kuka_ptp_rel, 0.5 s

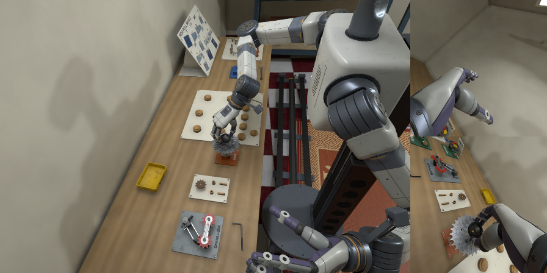R joints 72 26 -98 121 33 -67 67, 420 41 126, 1 2 -100, 78 63 2, 38, tips 16 20 124, 24 73 126, 6 73 125, -10 43 56, -22 42 51. L joints -44 13 81 135 114 -22 29, 257 537 448, 95 -30 14, -24 -91 -35, 96, tips 15 12 123, 21 -106 124, 4 -106 125, -13 -107 122, -28 -104 102. Torso joints 778. Base. Camera 287 715 890, 21 -64 -74, -97 -21 -9

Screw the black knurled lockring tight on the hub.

R: PTP_REL {A1 -5.61, A2 -10.81, A3 3.62, A4 -3.54, A5 -4.26, A6 -29.62, A7 27.93}
R: GRIP(22.8)
R: SET_thumb({thumb_x -0.2, thumb_y 1.3, thumb_z -0.4})
L: PTP_REL {A1 -0.32, A2 0.04, A3 0.09, A4 0.30, A5 -0.14, A6 0.30, A7 0.36}
SET_torso({t1 -0.8})
